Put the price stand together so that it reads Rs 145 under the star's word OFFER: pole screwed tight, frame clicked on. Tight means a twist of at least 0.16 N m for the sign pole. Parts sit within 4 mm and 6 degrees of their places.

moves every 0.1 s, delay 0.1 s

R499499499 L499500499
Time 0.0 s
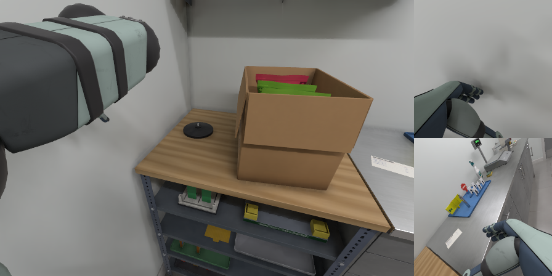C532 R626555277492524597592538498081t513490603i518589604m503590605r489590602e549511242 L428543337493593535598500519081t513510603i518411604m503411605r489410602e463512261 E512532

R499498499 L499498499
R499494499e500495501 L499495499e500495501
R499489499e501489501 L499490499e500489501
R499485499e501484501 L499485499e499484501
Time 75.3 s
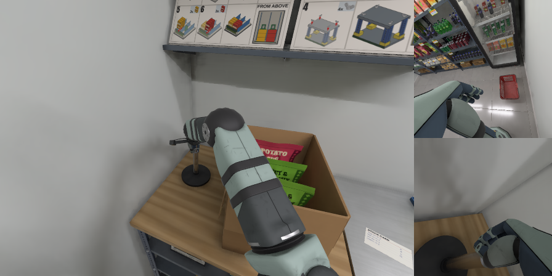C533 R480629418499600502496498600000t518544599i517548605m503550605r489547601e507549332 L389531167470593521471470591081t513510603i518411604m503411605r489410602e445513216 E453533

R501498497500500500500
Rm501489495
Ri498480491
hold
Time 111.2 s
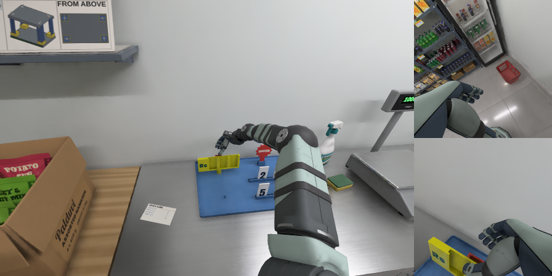C533 R510631425446583491488503599046t513510604i518569606m503568606r490569602e551565339 L389531167470593521471470591081t513510603i518411604m503411605r489410602e443513216 E453533

hold
R500499498
hold
R500500497t500502500i500498500m500498500r500498500
R502506496t500505500i500495500m500495500r500495500
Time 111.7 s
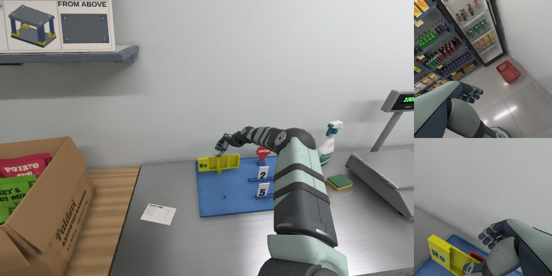C533 R510633425446583491488503599046t513510604i518569606m503568606r490569602e551565339 L389531167470593521471470591081t513510603i518411604m503411605r489410602e443513217 E453533

R503512495501500500500m500495500
R502514496502501500500t500504500i500495500m500495500r500495500
R500513497t500504500i500494500m500495500r500495500
R499512497t500504500i500494500m500494500r500494500
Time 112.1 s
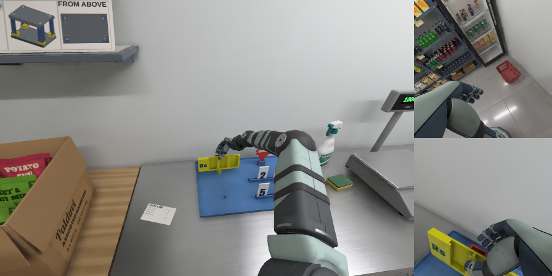C533 R511638425446584493489501599035t513515604i518563606m503562606r490563602e551568340 L389531167470593521471470591081t513510603i518411604m503411605r489410602e443513217 E453533

R499510497t500504500i500494500m500494500r500494500
R499505498501500501500t500504500i500494500m500494500r500494500
Rt500504500i500494500m500494500r500494500
Rt500504500i500494500m500494500r500494500
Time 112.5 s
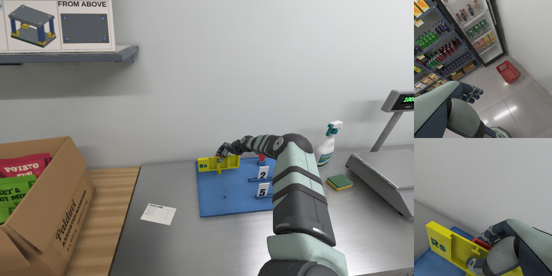C533 R511642424445583493489500599023t513520604i518555606m503555606r490556603e551570340 L389531167470593521471470591081t513510603i518411604m503411605r489410602e443513217 E453533

Rt500499500i500493500m500499500r500499500
Rt500508498i500496498m500498498r500498499
Rt501517496i500493497m500497498r500497499
Rt502523493i499491496m500495498
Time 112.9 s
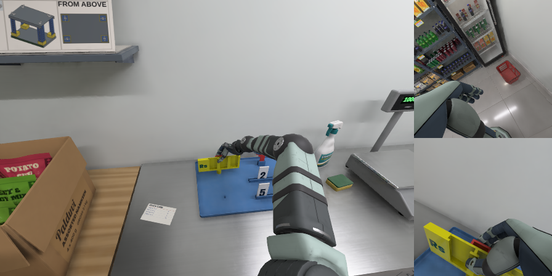C533 R511642424445583493489500599021t513519604i518552606m503553605r489553602e551570340 L389531167470593521471470591081t513510603i518411604m503411605r489410602e443513217 E453533

Rt502521494
Rt502521494i499488496m500493498r500496499
hold
hold
